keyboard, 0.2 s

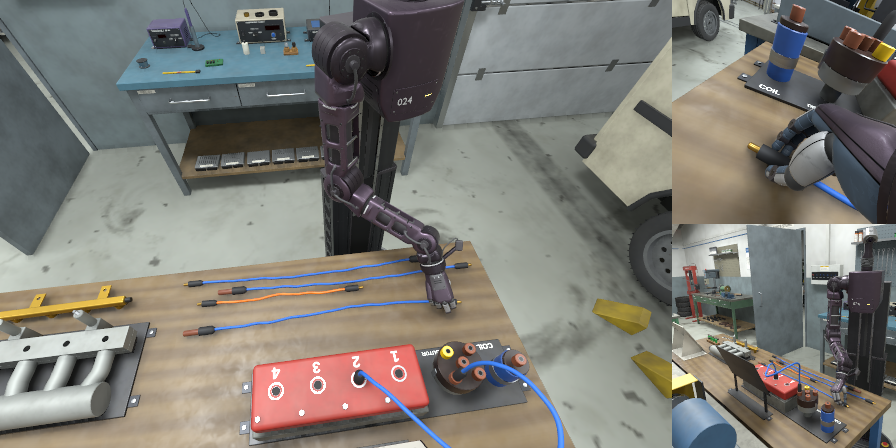R 307 789 367, 37 93 0, 1 -1 -100, 16, tips 13 22 105, 20 51 105, 6 50 105, -8 34 55, -18 33 50. Base. Camera 803, 0 77 64, 100 1 0

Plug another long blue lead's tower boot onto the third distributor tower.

> x15 thumb 0 6 -1 index 0 -5 0 middle -1 2 -1
